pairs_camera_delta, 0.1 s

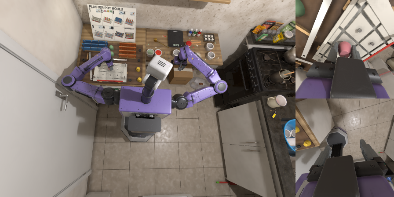R 237 -258 1103, -9 27 96, 99 8 8, 94. L -346 -291 1233, -9 27 96, 50 85 -19, 42. Base. Camera 1193, 10 -27 -96

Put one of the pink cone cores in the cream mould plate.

R: position x=+0 y=+0 z=+0 | L: position x=+1 y=+0 z=+0 grip=-10 | base forward=+0 left=+0 turn_left=+0.0
